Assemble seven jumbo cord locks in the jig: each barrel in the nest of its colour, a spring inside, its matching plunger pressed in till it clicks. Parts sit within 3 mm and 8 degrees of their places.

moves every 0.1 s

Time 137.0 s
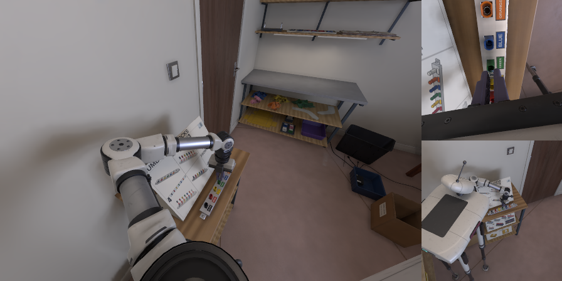C541 R510655353496599486595499468008e437572318

hold
hold
hold
R500501501
R499503501
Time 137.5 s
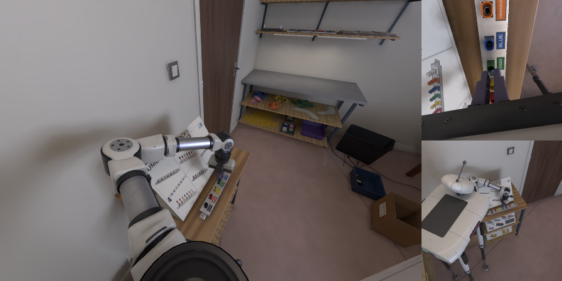C541 R510656353496599487595499468008e437572318

R499505501
R500505500
R501505500
R500504500
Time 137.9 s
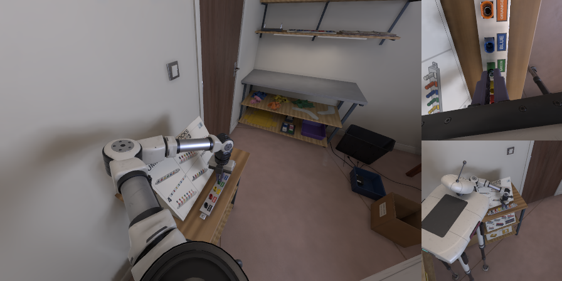C541 R510658353496599487595499468008e437574318

hold
hold
hold
R500500500500500500511
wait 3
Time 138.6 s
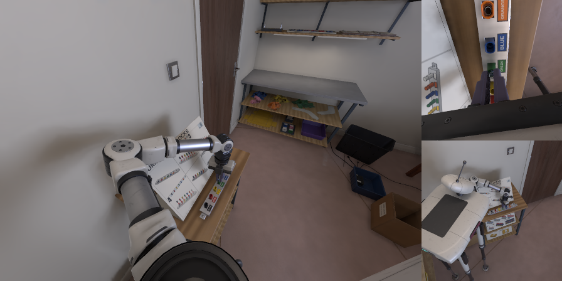C541 R510658353496599487595499468011e437574318

hold
hold
hold
hold
R500489500
